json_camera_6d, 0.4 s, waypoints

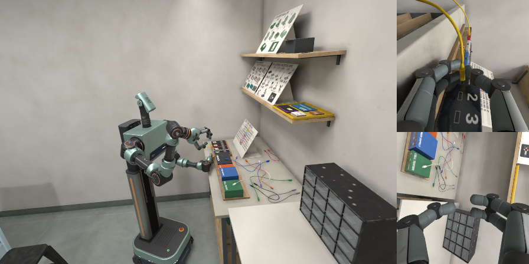R 57 49 1161, 75 26 61, 39 -91 -10, 21, tips 0 -19 129, 12 19 131, -12 19 131. L 126 241 1976, 26 -25 93, -1 -97 -25, 2, tips 0 9 145, 12 -9 147, -12 -10 147. Base. Camera 1800, -8 -93 -35
{"right": {"position": [0.057, 0.049, 1.161], "rotation": [-0.530, -0.315, 0.788, 0.394, -0.914, -0.101], "gripper": 0.021, "thumb": [0.000, -0.019, 0.129], "index": [0.012, 0.019, 0.131], "middle": [-0.012, 0.019, 0.131]}, "left": {"position": [0.126, 0.241, 1.976], "rotation": [-0.966, -0.058, 0.252, -0.009, -0.967, -0.254], "gripper": 0.002, "thumb": [0.000, 0.009, 0.145], "index": [0.012, -0.009, 0.147], "middle": [-0.012, -0.010, 0.147]}, "base": [0.000, 0.000, 0.000]}

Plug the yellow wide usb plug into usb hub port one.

{"right": {"position": [0.057, 0.048, 1.161], "rotation": [-0.530, -0.314, 0.788, 0.393, -0.914, -0.101], "gripper": 0.021, "thumb": [0.000, -0.019, 0.129], "index": [0.012, 0.019, 0.130], "middle": [-0.012, 0.018, 0.131]}, "left": {"position": [0.135, 0.240, 1.976], "rotation": [-0.961, -0.078, 0.265, 0.012, -0.970, -0.243], "gripper": 0.000, "thumb": [0.000, -0.009, 0.135], "index": [0.012, 0.007, 0.139], "middle": [-0.012, 0.005, 0.140]}, "base": [0.000, 0.000, 0.000]}
